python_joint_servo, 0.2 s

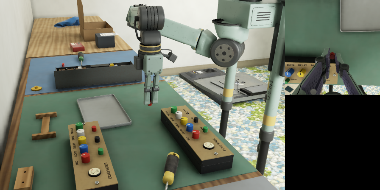R joints 44 103 -72 123 111 -97 82, 578 129 104, 1 0 -100, 0 -100 0, 11. Torso joints 557. Base. Camera 854 943 487, -27 -88 -40, -95 30 -1
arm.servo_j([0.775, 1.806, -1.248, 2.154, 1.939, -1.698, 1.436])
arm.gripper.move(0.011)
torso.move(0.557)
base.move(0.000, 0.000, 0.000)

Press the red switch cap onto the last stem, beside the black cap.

arm.servo_j([0.755, 1.837, -1.198, 2.257, 2.014, -1.673, 1.573])
arm.gripper.move(0.000)
